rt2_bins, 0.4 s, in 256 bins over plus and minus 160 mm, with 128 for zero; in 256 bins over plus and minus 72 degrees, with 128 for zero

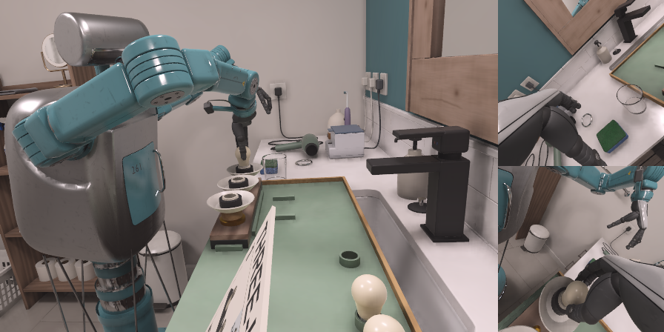R 426 54 147, 0 0 -100, -13 99 0, 36, tips 14 20 124, 24 72 125, 7 71 125. L 428 333 226, 0 0 -100, -100 0 0, 96, tips 15 12 123, 21 -106 124, 4 -106 125. Base. Camera 567 -836 368, -14 95 -28, 99 11 -9

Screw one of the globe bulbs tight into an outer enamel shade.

0 127 129 128 128 128 63 198 128 128 128 128 128 128 128 129 128 128 128 128 128 128 128 0 128 128 128 128 128 128 128 128 128 128 128 128
